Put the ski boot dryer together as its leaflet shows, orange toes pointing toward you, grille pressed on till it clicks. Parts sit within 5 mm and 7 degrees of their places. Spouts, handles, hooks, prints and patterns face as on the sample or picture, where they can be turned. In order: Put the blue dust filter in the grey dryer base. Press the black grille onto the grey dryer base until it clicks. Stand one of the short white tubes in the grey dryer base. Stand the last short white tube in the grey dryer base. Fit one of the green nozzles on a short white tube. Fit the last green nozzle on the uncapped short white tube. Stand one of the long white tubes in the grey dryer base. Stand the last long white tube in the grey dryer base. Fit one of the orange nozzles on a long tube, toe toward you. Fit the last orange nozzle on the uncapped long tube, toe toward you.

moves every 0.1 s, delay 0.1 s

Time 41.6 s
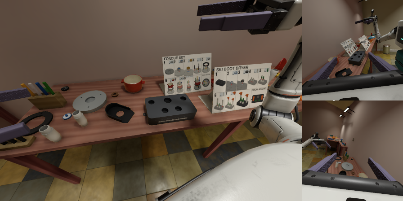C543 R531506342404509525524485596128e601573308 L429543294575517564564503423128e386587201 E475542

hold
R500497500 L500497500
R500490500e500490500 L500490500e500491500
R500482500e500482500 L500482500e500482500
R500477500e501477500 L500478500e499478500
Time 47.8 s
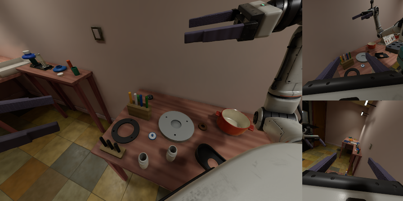C543 R525518351410524537535487593107e605572306 L441556300572531562565502424086e385586204 E475542

R486530521493513488471 L535538518489498512460e498494529
R488528520492514488500 L535538516488498513467e502495539
R489527519492514489500e506476506 L535538516488498514500
R490527518491513490500 L533538516488498514500
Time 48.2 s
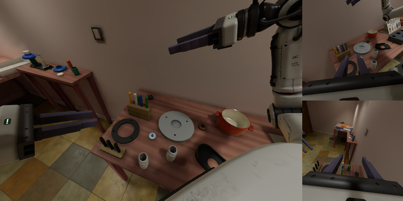C543 R519531360425544550551490585078e609562307 L457573308562555556566502425032e386583220 E475542

R490526517491513491500 L532537516487498514500
R491525517491513491500 L531537515487498513500
R490525516490513491500 L531536514487498513500
R489525516489513491500 L531536514487498514500
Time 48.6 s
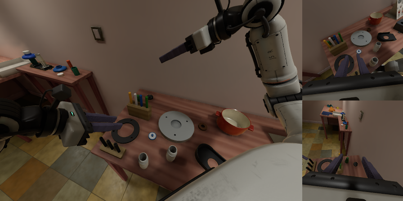C543 R515542367444561555566493575078e602556315 L471589314548576545568501427032e394581242 E475542

R489526515489513492500 L531535514487498514500
R490526515489513493500 L532536513487498513500
R489526515489513493500 L532537514488498512500
R488527515488513493500e471492515 L532538514488498512500
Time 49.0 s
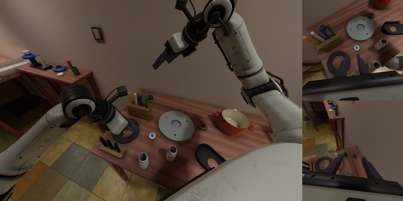C543 R510554374463576553579496561078e588554324 L485605321529591529570500429032e411577261 E475542

R487529516488513494500e476487512 L532538514489499512500
R487530517488513495500e477488510 L532538513490499510500
R486530518489512496500e473494509 L530536513491498508500
R486526515491509497500 L522531509493499506500
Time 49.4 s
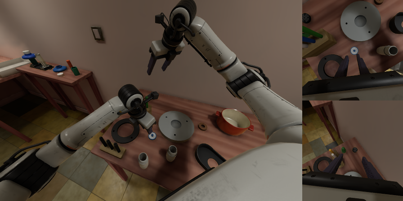C543 R504567381480588543589499545078e576550329 L498622327513598514572500430032e433574272 E475542

R489519511494506498500 L513523506496500504500
R494510506497503500500 L506512503
hold
hold
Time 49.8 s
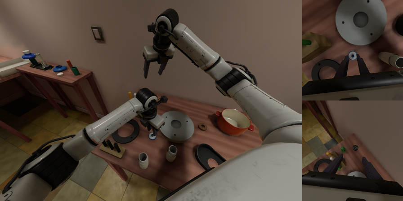C543 R501572384483591538592500539078e570550330 L502628328509599510572500430032e440573273 E475542

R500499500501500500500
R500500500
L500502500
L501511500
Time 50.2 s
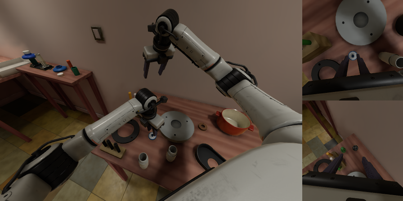C543 R501572384483591539592500539078e571550330 L502628328510599510572500430032e439573273 E475542

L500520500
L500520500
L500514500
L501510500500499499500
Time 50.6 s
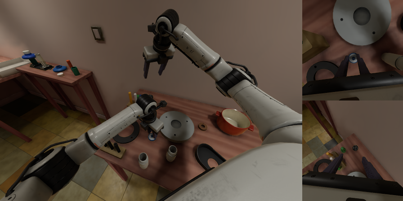C543 R501572384483590539592500539078e571550330 L502636328510599510572500430032e440576271 E475542

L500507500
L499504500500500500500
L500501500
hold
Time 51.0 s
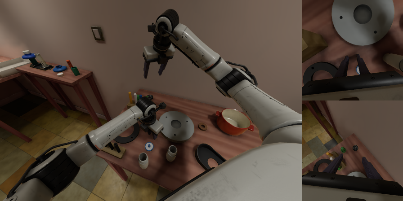C543 R501572384483590539592500539078e571550330 L502638328510599510572500431032e440577271 E475542

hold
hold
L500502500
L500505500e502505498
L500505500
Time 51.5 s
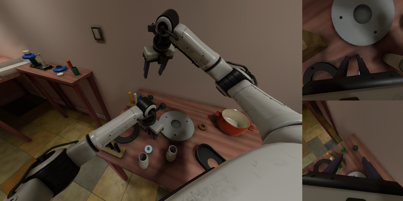C543 R501572384483590539592500539078e571550330 L502639328510599510572500431032e440578271 E475542

hold
hold
R500500500 L500494500
L500486500
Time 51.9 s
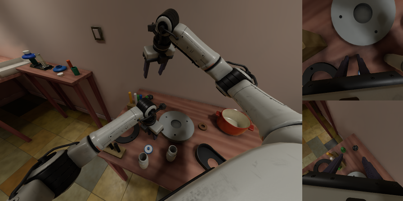C543 R501572384483590539592500539078e571550330 L502638328510599510572500431032e440578271 E475542

L500476500
L500471500
L500480500
hold
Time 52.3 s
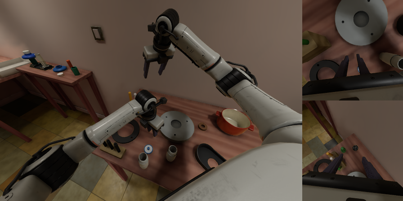C543 R501572384483590539592500539078e571550330 L502628328510599510572500431032e439574273 E475542

L500500500
hold
R500502501 L500500499
R499510506 L497498490
R498520512 L494497479
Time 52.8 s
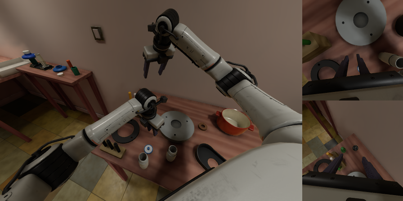C543 R501573385483590539592500539078e570551330 L502628328510599510572500431032e438574272 E475542

R496530518501499501500 L492496468
R495538523502498501500 L490497462e480515487
R496542525503498501500 L492502469
R495543525503498501500 L495505482
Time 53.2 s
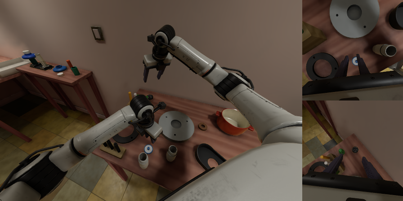C543 R500587393482590540591500541078e570557329 L498627314510599511572500430032e430580267 E475542

R496543525503498501500 L497505492
R495543525503498502500
R495542524503498502500
R495542523503498502500
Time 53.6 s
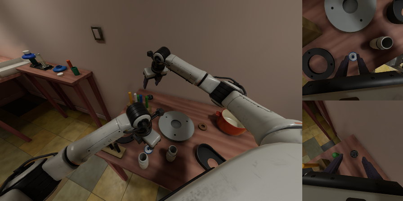C543 R497606404479588543590500544078e567563328 L497628310510599510572500431032e428581266 E475542

R496542522
R496540520502499501500
R497531514502499501500
R498520508
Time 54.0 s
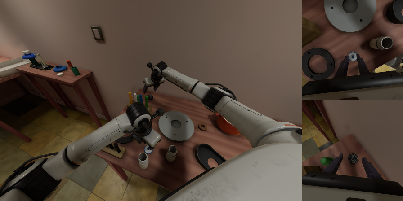C543 R496624413476587544589501546078e561568326 L497628310510599510572500431032e429581266 E475542

R499510503
R499503501501500500500
hold
R501500500
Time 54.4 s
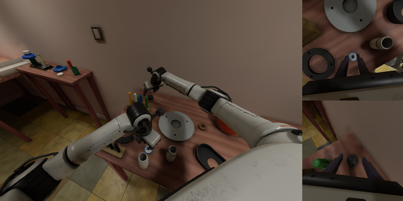C543 R495628414476586545589500546078e560569326 L497628310510599510572500431032e429581266 E475542

L500501499
L499510498500501501500
L498520498
L498519498
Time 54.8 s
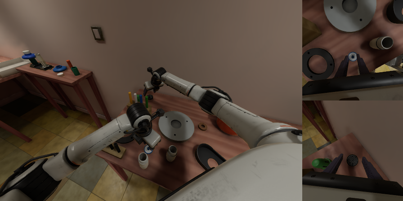C543 R495628414476586545589500546078e560569326 L497631310509599510571500430032e428583265 E475542

L499514499
L500510500
L500507501
L500504500
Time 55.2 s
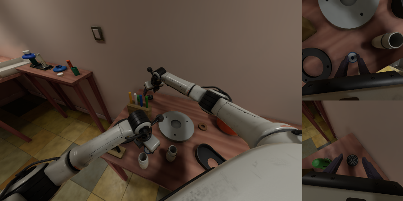C543 R495628414476586545589500546078e560569326 L497637310509599510571500430032e428584264 E475542

hold
hold
L500500500
L500499500500500500476
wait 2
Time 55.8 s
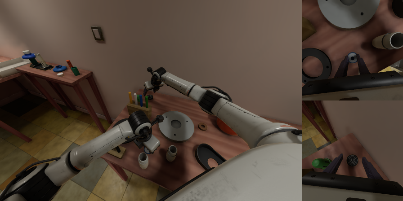C543 R495628414476586545589500546078e560569326 L497637310509599510571500430030e428584264 E475542

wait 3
L500500500500500500496
hold
hold
R500509502
R500518503500499500500
